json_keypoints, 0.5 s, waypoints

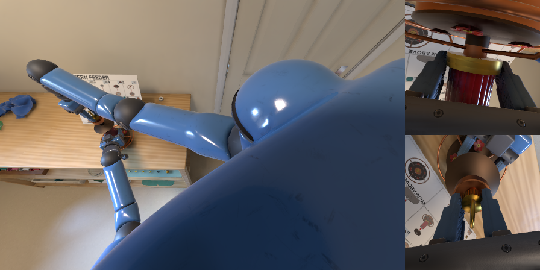R 713 7 1088, 0 0 -100, -45 89 0, 26. L 712 7 929, 88 -29 -37, 31 95 0, 65. Base. Camera 77 -49 1584, 34 -37 -86, -73 -68 0
{"right": {"points": [713.1, 7.7, 1208.1, 723.0, -13.1, 1088.1, 702.4, 27.8, 1088.0]}, "left": {"points": [606.1, 42.1, 974.2, 725.0, 47.7, 929.0, 698.6, -33.0, 929.5]}, "base": [0.0, 0.0, 0.000]}

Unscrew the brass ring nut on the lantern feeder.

{"right": {"points": [711.4, 6.6, 1208.8, 728.5, 6.4, 1088.7, 693.7, 6.3, 1088.8]}, "left": {"points": [605.6, 42.0, 974.7, 722.8, 42.3, 929.6, 699.8, -28.0, 929.9]}}
